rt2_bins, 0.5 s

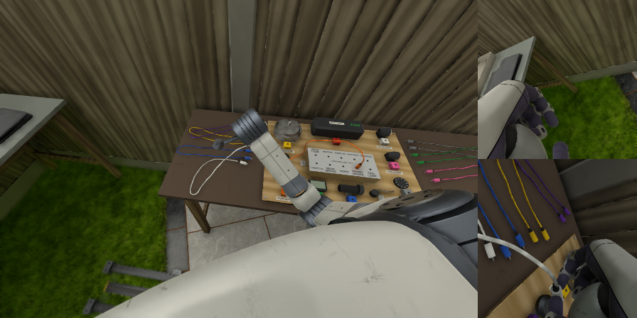R 472 -255 951, -20 -36 -91, 96 -23 -12, 1, tips 18 35 106, 19 58 108, 7 45 63, -10 43 56, -22 42 50. L 391 469 1136, 0 0 -100, -100 1 0, 10, tips 17 -29 107, 18 -65 108, 6 -43 74, -10 -40 66, -21 -40 59. Base. Head -22 55. Camera 117 -27 1474, 53 -22 -82, -38 -93 0

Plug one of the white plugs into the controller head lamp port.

0 116 62 135 196 120 149 255 128 129 127 128 127 127 128 128 128 128 128 128 128 128 128 128 128 128 128 128 128 228 128 128 128 128 128 128 128 128 128 128 128 128 128 128 128 128 128 128 128 128
